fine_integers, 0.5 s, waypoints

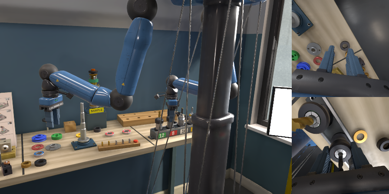R 283 -163 102, 0 0 -100, 84 -55 0, 49. L 351 490 190, 0 -1 -100, -59 81 0, 30. Base. Camera -647 768 548, 76 -60 -24, -62 -79 2
28256,-16333,10227,27612,14969,10,4873,35137,49028,18980,9753,-29840,79,3034,0,0,0

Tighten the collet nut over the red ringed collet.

28261,-16325,10214,30304,8189,-40,6373,35150,49032,18969,9753,-29840,79,3034,-1,-17,-4
